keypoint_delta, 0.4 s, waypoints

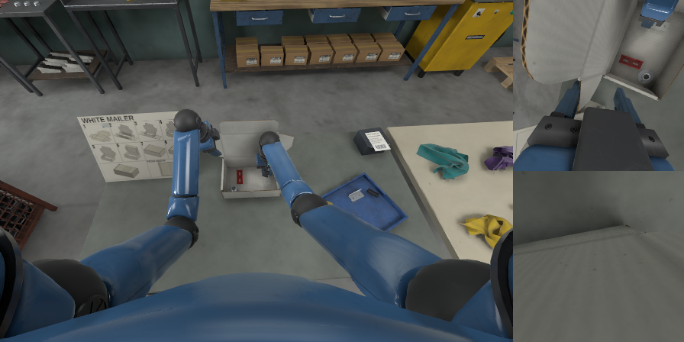R 47 813 504, 0 100 1, 100 0 5, 20. L -163 642 525, 18 92 35, 21 32 -92, 63. Base. Head 0 58. Camera 842, 0 85 53, 100 0 0

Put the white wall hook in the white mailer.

R500513500490500498509500499 L500502504499498504501502496 B500500500
